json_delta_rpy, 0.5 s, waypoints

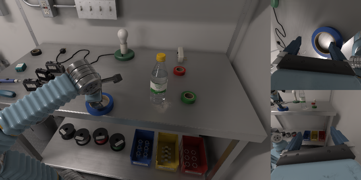R 241 -292 971, 65 73 -21, 76 -63 17, 94. L 297 350 955, 28 52 -81, -37 -71 -59, 94. Camera 156 -131 1382, 42 63 -65, 82 -57 -3

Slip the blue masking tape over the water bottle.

{"right": {"position": {"x": -0.3, "y": 0.3, "z": 0.3}}, "left": {"position": {"x": -9.5, "y": -30.2, "z": 14.2}, "rotation": {"roll": -0.1, "pitch": 0.2, "yaw": 0.2}}}
